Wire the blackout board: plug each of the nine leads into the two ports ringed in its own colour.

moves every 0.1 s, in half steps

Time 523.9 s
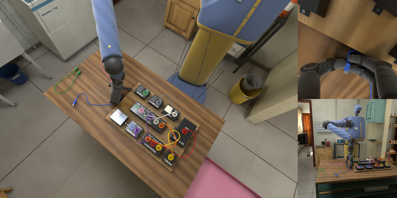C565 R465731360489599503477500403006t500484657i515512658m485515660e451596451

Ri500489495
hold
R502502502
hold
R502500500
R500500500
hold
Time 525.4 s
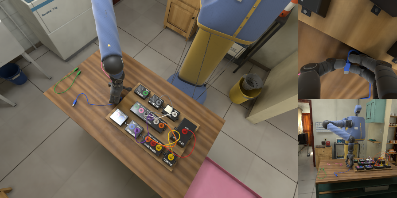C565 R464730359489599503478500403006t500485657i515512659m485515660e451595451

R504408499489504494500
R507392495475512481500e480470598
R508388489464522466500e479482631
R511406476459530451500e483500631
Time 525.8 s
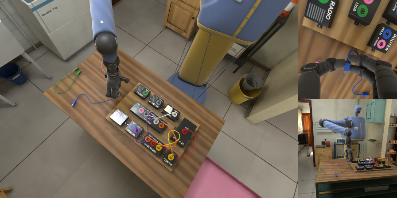C565 R465708358501599487468488406006t500485657i515512659m485515660e447589471

R515434456459530441500
R521464439462524437500
R525486429466520438500
R527496426470514439500
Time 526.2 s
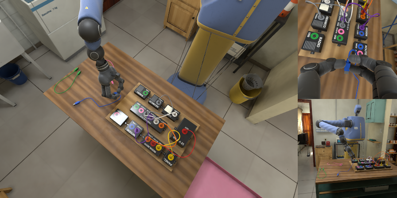C565 R470699345535585460445484418006t500485657i515512659m485515660e446595485

R527498426470510439500
R527498428467504442500e506564483
R527500428466502444500e508572469
R529500430468498448500e512582453
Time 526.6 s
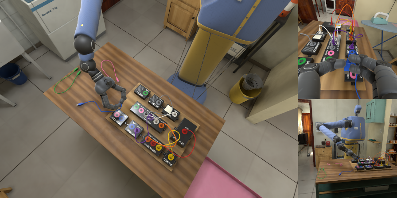C565 R475698331560558445437492423006t500485657i515512659m485515660e447607482

R528502432467496452500e517590444
R529514439470496457500e524598442
R531528447475496464500e531606439
R538542455483498474500e534604444
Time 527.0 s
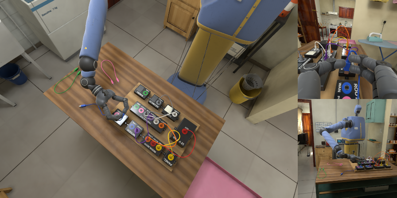C565 R482699315577521439438497421006t500485657i515512659m485515660e451624470

R545552460493500486500e531586447
R548544465497500493500
R548526467
R536510475
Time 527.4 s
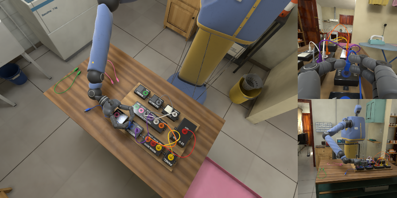C565 R491708307578514440439499421006t500485657i515512659m485515660e456636461

R524500484
hold
R506498499
hold
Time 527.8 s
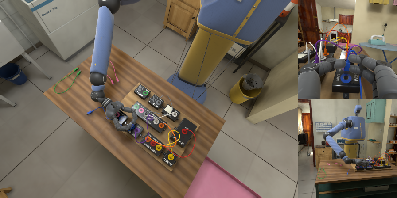C565 R493709305578514439439499421006t500485657i515512659m485515660e457637460

hold
hold
R502496502
R499496506498500502500
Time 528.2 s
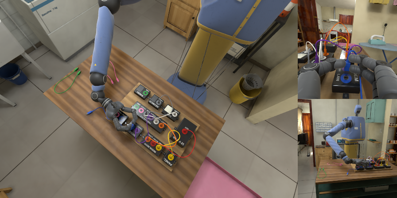C565 R493709305578514439439498421006t500485657i515512659m485515660e457637460

R496498509495498503500
R496500509
R496502507498498502500
R499506504
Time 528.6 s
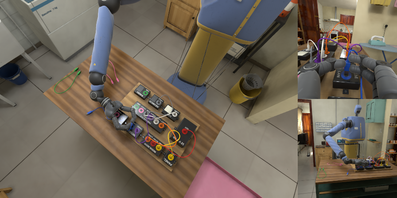C565 R492709307579513440440496420006t500485657i515512659m485515660e457637460

R504506501
R506506499
R506506499
R507506497
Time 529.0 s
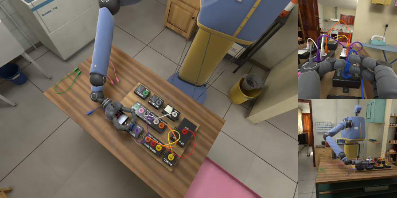C565 R492712306579513440440496420006t500485657i515512659m485515660e457638459

R506506499
R502508502
R499510504
R504496501
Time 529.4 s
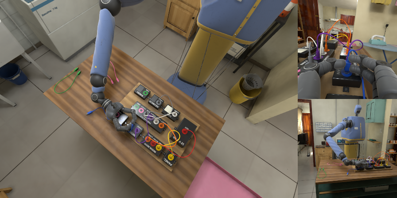C565 R493713306579513440440495420006t500485657i515512659m485516660e458639458

R502492502
R502490502
hold
hold
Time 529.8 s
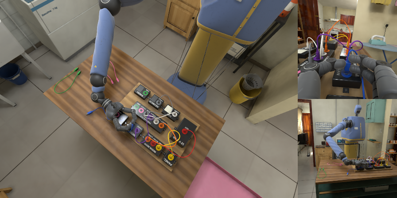C565 R493712306579513440440495420006t500485657i515512659m485516660e458639459

hold
hold
R500500502
R500502502
